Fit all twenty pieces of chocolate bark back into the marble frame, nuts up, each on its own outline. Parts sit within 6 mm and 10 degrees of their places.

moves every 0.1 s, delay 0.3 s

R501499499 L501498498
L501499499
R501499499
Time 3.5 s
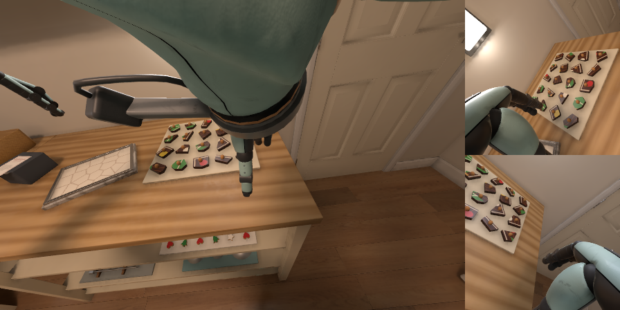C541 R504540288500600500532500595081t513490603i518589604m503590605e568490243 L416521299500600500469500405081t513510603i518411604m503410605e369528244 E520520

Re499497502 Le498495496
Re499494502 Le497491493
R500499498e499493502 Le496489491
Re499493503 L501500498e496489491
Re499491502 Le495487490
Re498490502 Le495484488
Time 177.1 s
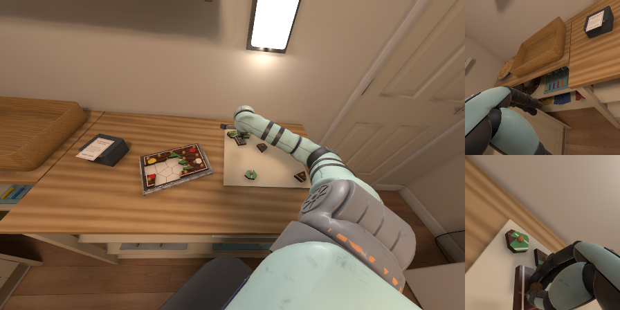C547 R516623385501600500522500597008t513530604i519550605m505551605e576588326 L371569216500600500567500426081t513510603i518411604m503410605e409536128 E458542

R451498478500498500500
R451499479
R451499479
R452498478500499501500t499507498
R452498478
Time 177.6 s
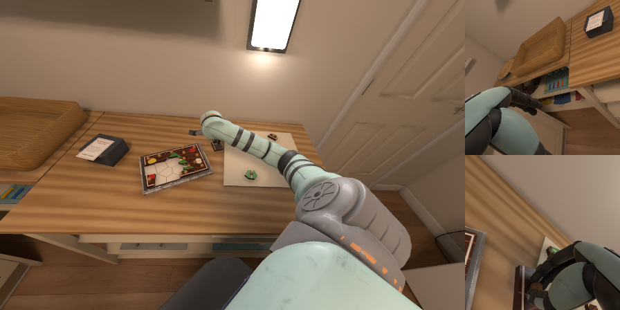C547 R489622374501600500520500598008t513530604i519550605m505551605e554596328 L371569216500600500567500426081t513510603i518411604m503410605e409536128 E458542

R452499478500499501500e455499495
R452499478500498500500
R452498479
R452499479500499501500
R453500479500499501500
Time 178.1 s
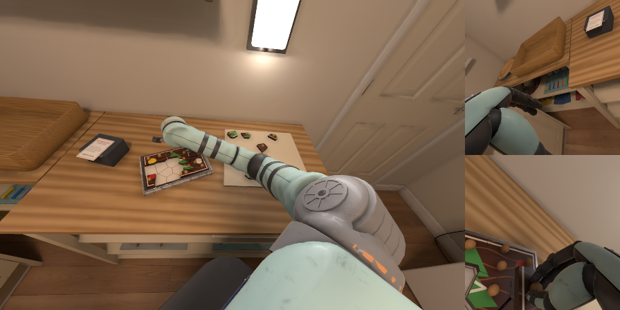C547 R461623362501600500518500598008t512530604i519550604m505551605e528598325 L371569216500600500567500426081t513510603i518411604m503410605e410537128 E458542

R456501480500499501500e460485490
R460503482500499501500e465483490
R468506485e472486490
R478507489500499501500
R487507494
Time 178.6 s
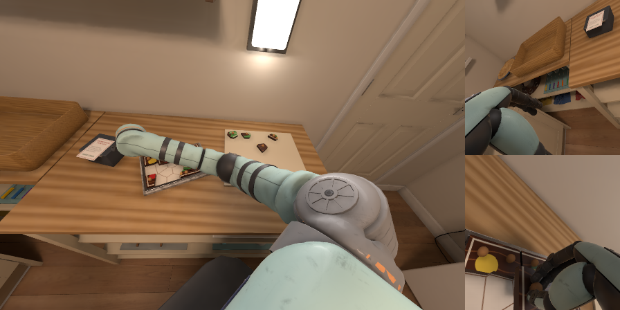C547 R435624351501600500517500599008t512530604i519550604m505551605e505592319 L371569216500600500567500426081t513510603i518411604m503410605e410537128 E458542

R494505498
R499502499
hold
hold
hold
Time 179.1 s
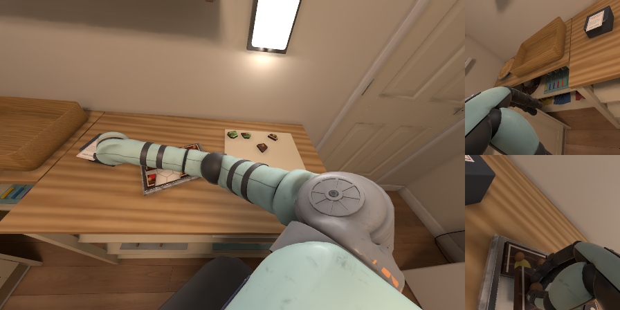C547 R428628348500600500516500599008t512530604i519550604m505551605e499589316 L371569216500600500567500426081t513510603i518411604m503410605e410537128 E458542

hold
hold
R503499500
hold
R502498500
Rt501508497m499495498
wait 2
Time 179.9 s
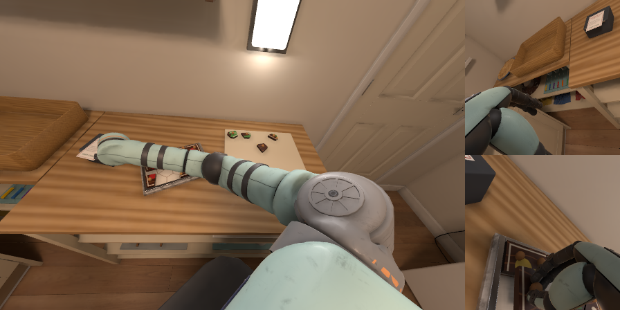C547 R428628348500600500516500599008t512530604i519550604m505551605e499589316 L371569216500600500567500426081t513510603i518411604m503410605e410537128 E458542

R500501499500502500500
R499505498500503500500
R500507498
R501508499
R502508500
